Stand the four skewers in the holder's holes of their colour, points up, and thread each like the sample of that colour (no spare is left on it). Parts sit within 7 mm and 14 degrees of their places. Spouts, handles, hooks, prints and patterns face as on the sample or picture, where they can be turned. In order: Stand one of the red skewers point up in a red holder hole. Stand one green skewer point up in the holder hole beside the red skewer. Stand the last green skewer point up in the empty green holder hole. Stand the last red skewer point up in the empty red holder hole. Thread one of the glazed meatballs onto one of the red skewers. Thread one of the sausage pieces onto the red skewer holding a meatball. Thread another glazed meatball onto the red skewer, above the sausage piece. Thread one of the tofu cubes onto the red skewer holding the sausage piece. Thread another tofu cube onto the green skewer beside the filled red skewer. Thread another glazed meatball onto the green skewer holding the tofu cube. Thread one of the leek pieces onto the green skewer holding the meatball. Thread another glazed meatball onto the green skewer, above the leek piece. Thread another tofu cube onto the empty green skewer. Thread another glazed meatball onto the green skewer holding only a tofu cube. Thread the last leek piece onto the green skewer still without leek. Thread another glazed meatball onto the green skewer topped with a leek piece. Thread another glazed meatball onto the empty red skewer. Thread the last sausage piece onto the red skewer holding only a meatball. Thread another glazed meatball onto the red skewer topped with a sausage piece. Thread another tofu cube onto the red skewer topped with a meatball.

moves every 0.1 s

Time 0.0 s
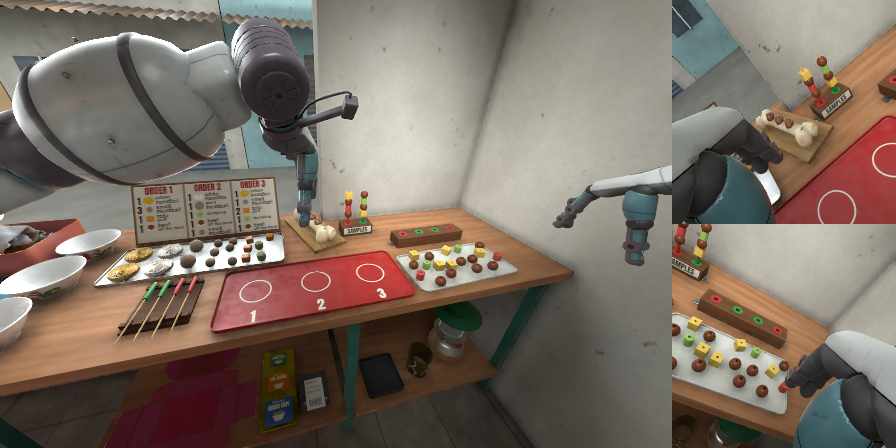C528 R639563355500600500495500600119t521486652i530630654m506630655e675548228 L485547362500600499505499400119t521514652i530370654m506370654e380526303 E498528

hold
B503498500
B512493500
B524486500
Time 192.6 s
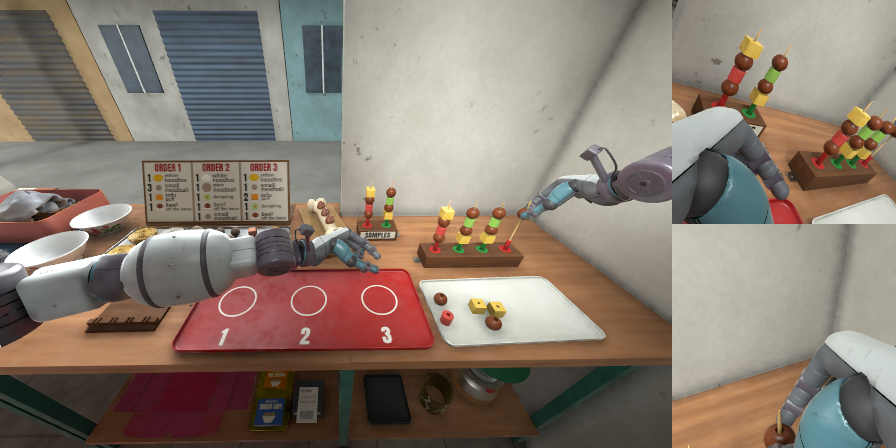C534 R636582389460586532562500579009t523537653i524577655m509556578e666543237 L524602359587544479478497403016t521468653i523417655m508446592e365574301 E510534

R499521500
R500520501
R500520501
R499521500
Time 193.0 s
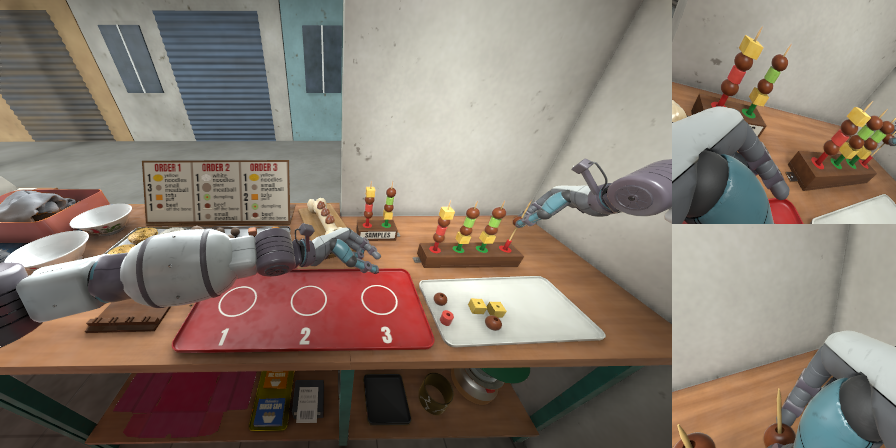C534 R636590389460586532562500579009t523537653i524577655m509556578e666545237 L524602359587544479478497403016t521468653i523417655m508446592e365574301 E510534

R499521500
R500521500e500502501
R500521500t499509498
R500521500
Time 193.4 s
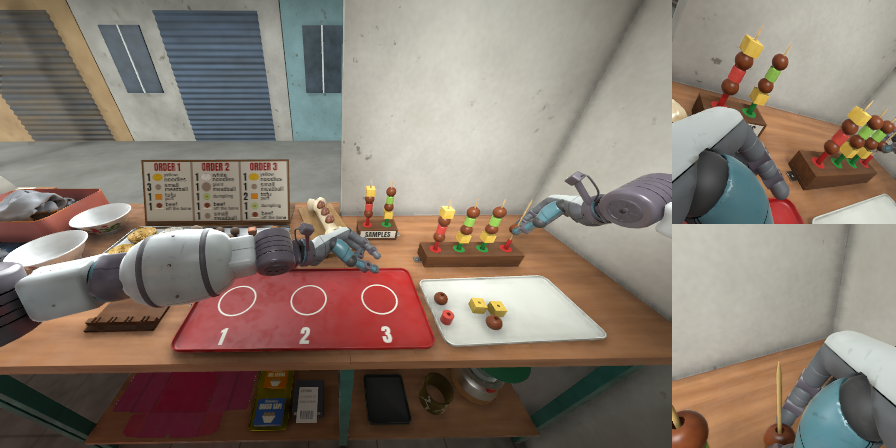C534 R636596389460586532562500578009t523537653i524577655m509556578e666546237 L524601359587544479478497403016t521468653i523417655m508446592e365574301 E510534

R499520501
R500517501
R500514500
hold
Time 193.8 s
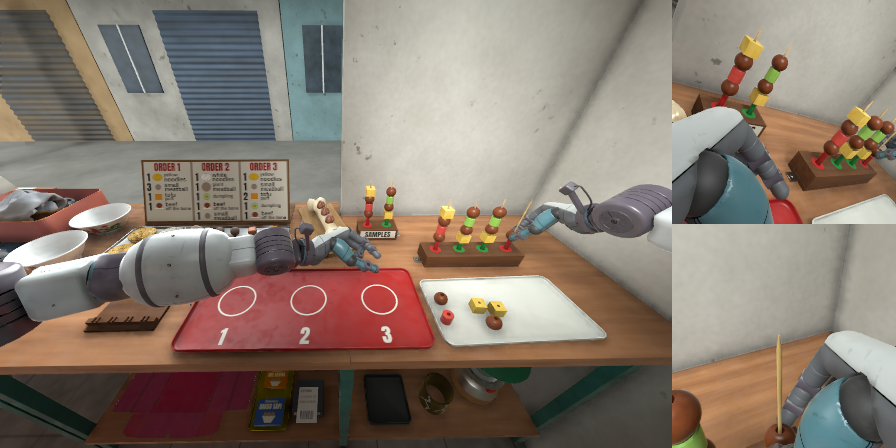C534 R636601389460586532562500579009t523537653i524577655m509556578e666548237 L524601359587544479478497403016t521468653i523417655m508446592e365574301 E510534

R499505500
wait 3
R500501501t500504499i501495499
Rt501500500i500499500
Rt500499500i500501500
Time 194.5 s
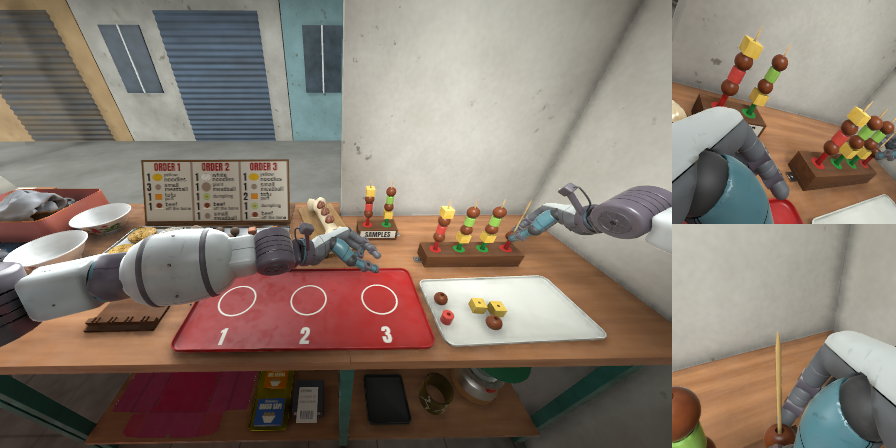C534 R636601389460586532562500579010t523536653i524577655m509556578e666548237 L524601359587544479478497403016t521468653i523417655m508446592e365574301 E510534

hold
Rt499500500i500501500
R499500500t500499500i500501500
Rt499495500i499505500m500500501
R500500500t499491500i498510500m500499506
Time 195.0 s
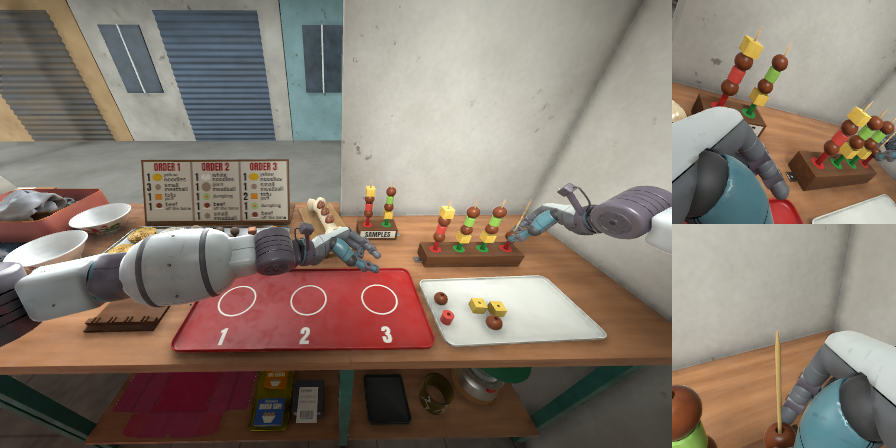C534 R636602389460586531562500579016t522532653i523582655m509556579e666548237 L524601359587544479478497403016t521468653i523417655m508446592e365574301 E510534

R504500497m500500507
R507499493t499497500i499504500m500500507
R510498486t500501500m500500507
R508497479i500499500m500500504
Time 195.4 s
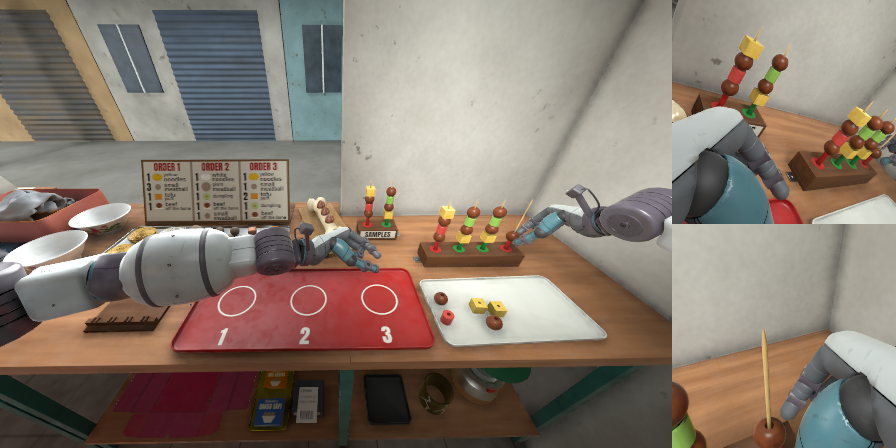C534 R639601385460586532562500578023t522527653i522588655m509555588e667548234 L524601359587544479478497403016t521468653i523417655m508446592e365574301 E510534

R498499470500499500500m500500503
R483501463500498500500m500500502
R470504459499497500500e506496468
R464505458499497500500m500500502e505495469
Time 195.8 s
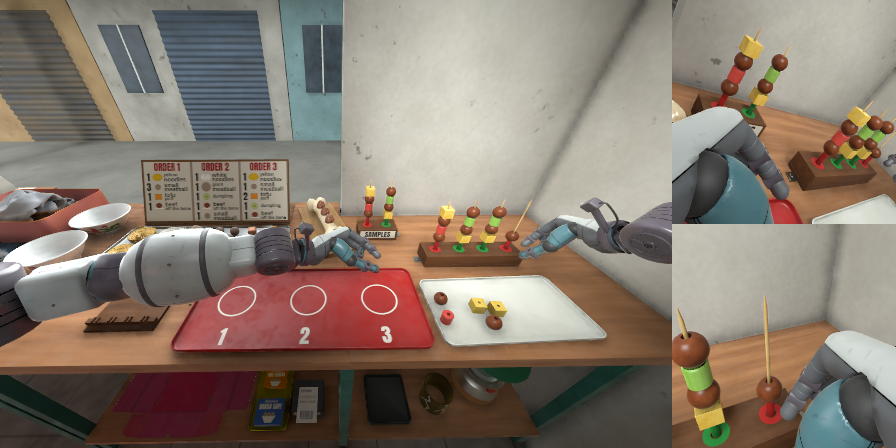C534 R631602370460586531560500580022t522528653i522588655m509555591e669547222 L524601359587544479478497403016t521468653i523417655m508446592e365573301 E510534

R459505460499496500500
R456506463499496500500m500499502
R452507467499496501500
R450507469499497501500
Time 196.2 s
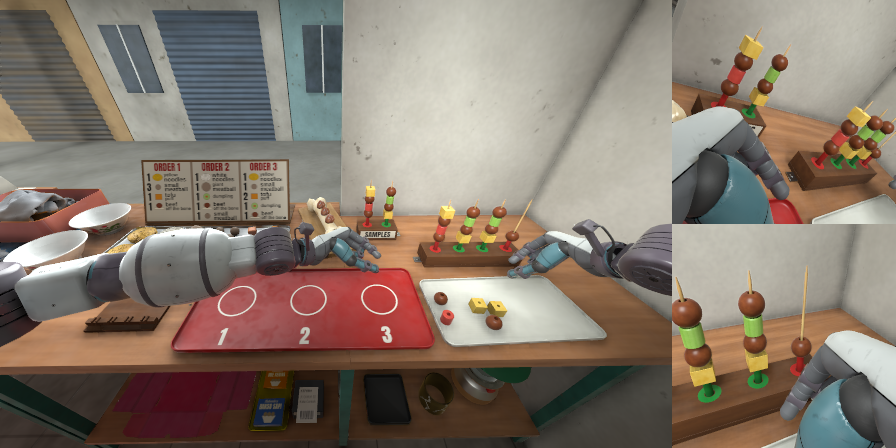C534 R614604356459586529556500583022t522528653i522588655m509554593e671547214 L524601359587544479478497403016t521468653i523417655m508446592e365574301 E510534

R449506470499497501500
R450506470500497500500
R450506471500496500500
R450507471499496500500e499501506
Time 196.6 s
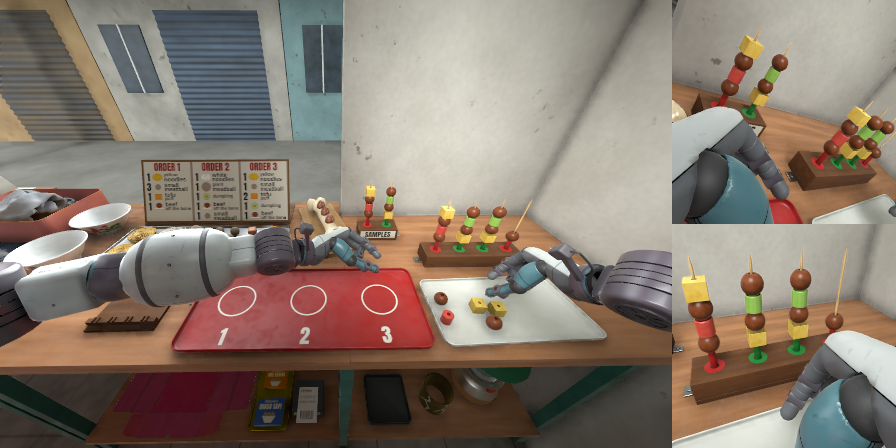C534 R594606343458586527553499585022t522528653i522588655m509554593e671548212 L524601359587544479478497403016t521468653i523417655m508446592e365574301 E510534

R450506471499496500500e500501507
R451507472499497500500e499502512
R456510476499497500500
R463512483
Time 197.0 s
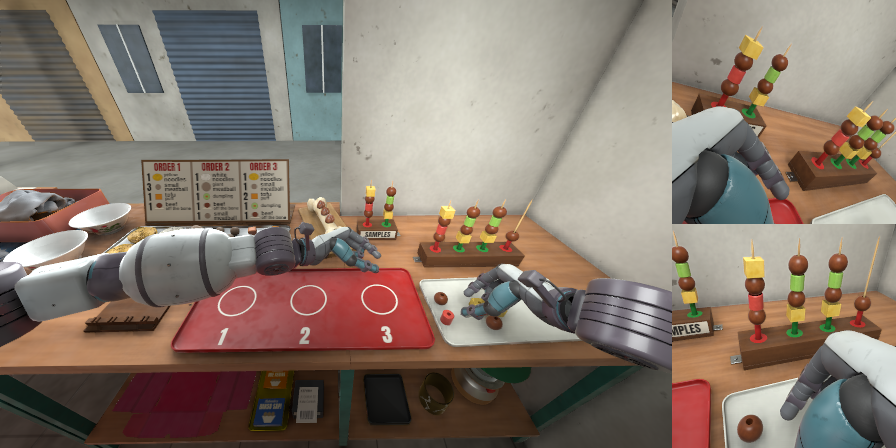C534 R576609332457587525550500587022t522528653i522588655m509554593e670549216 L524601359587544479478497403016t521468653i523417655m508446592e365574301 E510534

R475513491500498501500
R486510497
R495506500
hold
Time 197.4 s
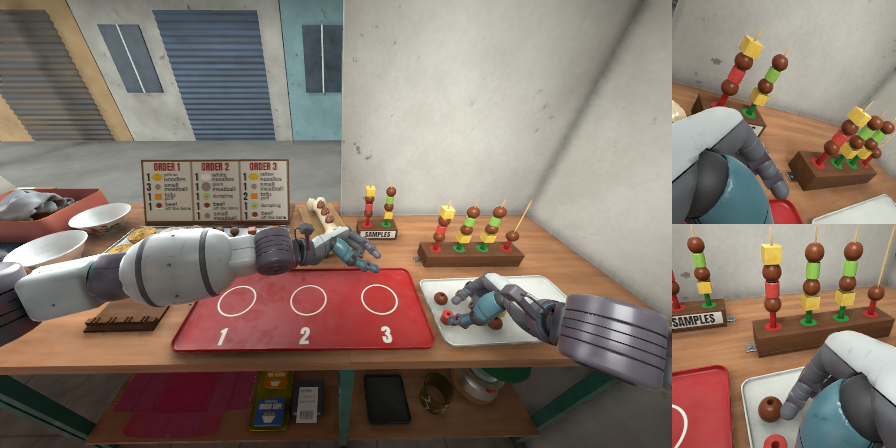C534 R570613331456586525549500587022t522528653i522588655m509554593e670552220 L524601359587544479478497403016t521468653i523417655m508446592e365574301 E510534

hold
hold
R498510502t500503500i501495500
R497519503t500505500i501493500
R496520503
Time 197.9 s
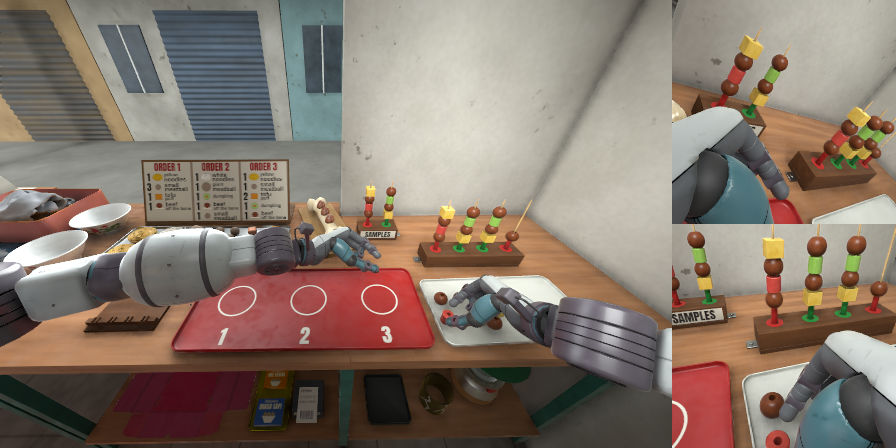C534 R570616331456587524549500587018t522531653i523584655m509554593e669553222 L524601359587544479478497403016t521468653i523417655m508446592e365574301 E510534

R498512502t500504500i501494500
R499505500t500504500i501494500
Ri500494500
Rt499504500i500494500
